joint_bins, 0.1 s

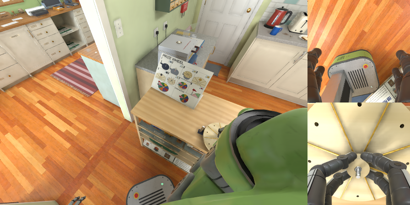R joints 69 -32 68 71 130 134 18, 203 -524 906, 0 -2 -100, 74 68 -1, 5, tips 19 -10 143, 18 11 143, -18 17 145, -18 -20 146. L joints 70 -23 16 84 153 92 -115, 165 424 681, 0 0 -100, 95 -30 0, 126, tips 18 74 147, 18 -74 147, -18 -74 147, -18 74 147. Torso joints 773. Base. Head -20 52. Camera 101 -27 1613, 58 -21 -79, -34 -94 0

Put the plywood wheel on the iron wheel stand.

128 128 128 128 128 128 128 0 128 122 131 128 134 131 128 135 132 128 122 132 128 128 128 128 128 128 128 255 128 128 128 128 128 128 128 128 128 128 128 128 128 128 128 128 128 128
